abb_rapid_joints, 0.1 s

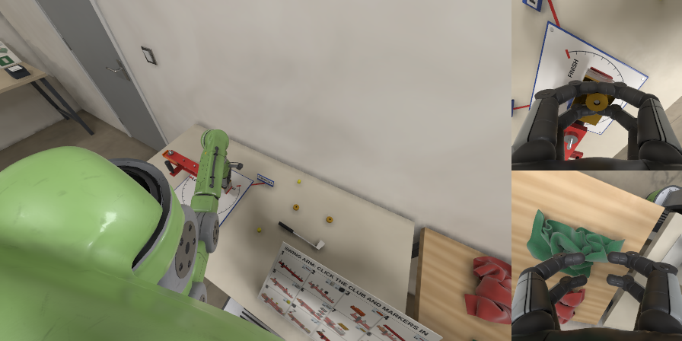R joints 72 -3 79 24 137 124 -44, 226 -645 195, 0 0 -100, -31 95 0, 28, tips 18 -22 130, 18 22 130, -18 22 130, -18 -22 130. L joints 30 -25 84 40 42 -123 37, 427 397 158, 0 1 -100, -91 -41 0, 0, tips 18 6 130, 18 -5 130, -18 -6 130, -18 6 131. Torso joints 817. Base. Camera 96 37 856, 52 31 -79, 51 -86 0
T_ROB_R: MoveAbsJ [72.0,-3.1,79.3,23.7,136.7,124.3,-43.7], vmax, fine, tool0;
T_ROB_R: g_MoveTo 28.2;
T_ROB_R: Set_thumb [18.4,-22.3,130.3];
T_ROB_R: Set_index [18.4,21.9,130.4];
T_ROB_R: Set_middle [-18.4,21.6,130.3];
T_ROB_R: Set_ring [-18.4,-22.1,130.4];
T_ROB_L: MoveAbsJ [29.9,-24.7,84.3,39.6,42.4,-123.2,37.3], vmax, fine, tool0;
T_ROB_L: g_MoveTo 0.0;
T_ROB_L: Set_thumb [18.3,5.9,129.9];
T_ROB_L: Set_index [18.4,-5.1,130.2];
T_ROB_L: Set_middle [-18.4,-5.7,130.3];
T_ROB_L: Set_ring [-18.4,5.7,130.5];
Set_torso [817.1];
Set_base [0.0,0.0,0.0];

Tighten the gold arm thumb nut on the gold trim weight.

T_ROB_R: g_MoveTo 28.4;
T_ROB_R: Set_index [18.4,22.5,130.5];
T_ROB_R: Set_middle [-18.4,21.6,130.8];
T_ROB_R: Set_ring [-18.4,-22.4,130.8];
T_ROB_L: MoveAbsJ [29.8,-23.5,81.2,43.0,43.7,-125.6,11.8], vmax, fine, tool0;
T_ROB_L: g_MoveTo 0.4;
T_ROB_L: Set_thumb [18.2,-2.0,124.7];
T_ROB_L: Set_index [18.4,8.0,121.6];
T_ROB_L: Set_middle [-18.4,7.5,121.6];
T_ROB_L: Set_ring [-18.4,-8.9,121.3];
